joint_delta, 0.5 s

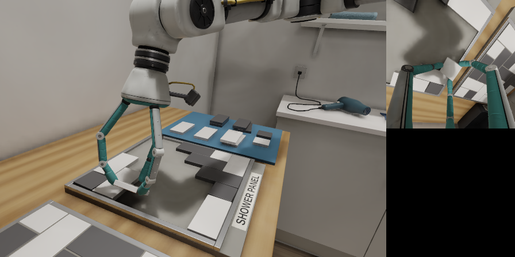R joints 86 35 -101 101 89 -64 -22, 585 -53 53, 2 24 -97, 5 97 24, 50, tips 0 -29 198, 29 14 199, -30 15 199. Torso joints 464. Base. Camera 373 253 303, 30 -88 -36, -93 -35 8

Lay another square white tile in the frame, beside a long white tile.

R483491496482492508492485t500500500i494499499m506499499 B500500500
